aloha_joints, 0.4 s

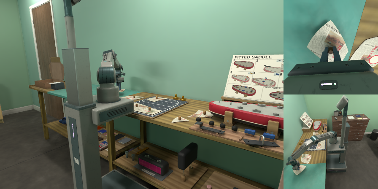R joints -48 66 -14 49 15 65 27, 574 471 63, 0 0 -100, 16 -99 0, 15. Torso joints 554. Base. Camera -701 -965 421, 73 65 -22, 66 -75 -3
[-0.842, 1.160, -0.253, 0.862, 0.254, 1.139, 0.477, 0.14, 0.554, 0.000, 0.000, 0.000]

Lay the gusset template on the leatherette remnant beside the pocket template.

[-0.804, 0.961, -0.322, 1.232, 0.311, 0.999, 0.480, 0.00, 0.554, 0.000, 0.000, 0.000]
